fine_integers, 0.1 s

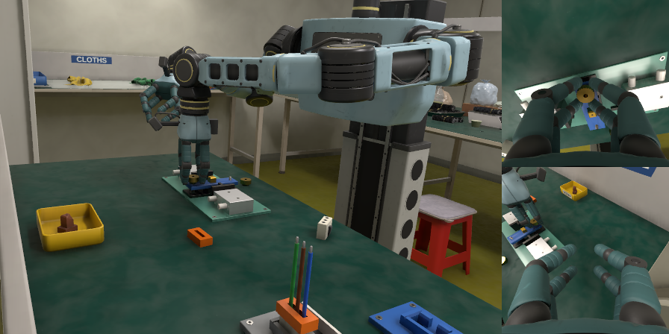R 406 -351 141, 65 48 -59, 59 -81 0, 24, tips 19 -20 131, 19 20 131, -19 21 131, -19 -20 131. L 453 -96 49, 0 0 -100, -42 -91 0, 8, tips 18 12 131, 19 -12 131, -19 -11 131, -19 12 131. Base. Camera 934 649 319, -63 -73 -27, -77 64 6
40627,-35075,14120,-24476,-8005,-12388,2423,1858,-2004,13140,1857,2039,13139,-1857,2060,13118,-1857,-2042,13116,45280,-9566,4919,-30668,6762,76,813,1831,1240,13111,1857,-1193,13125,-1857,-1144,13119,-1857,1220,13097,0,0,0

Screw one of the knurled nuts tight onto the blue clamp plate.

40622,-35076,14120,-24473,-8002,-12390,2440,1858,-2023,13145,1857,2007,13147,-1857,2066,13154,-1857,-2062,13163,45208,-9629,4962,-31206,-3588,93,793,1829,1269,13100,1857,-1247,13082,-1857,-1139,13086,-1857,1205,13132,9,10,2
